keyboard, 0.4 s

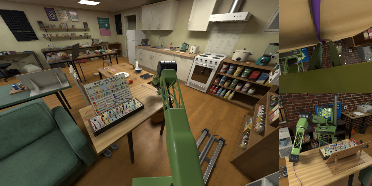R 327 682 861, 54 57 -62, 75 0 66, 22. Base. Head -2 35. Camera 1493, 0 57 82, 100 0 0

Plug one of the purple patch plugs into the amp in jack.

> a2 f2 x22
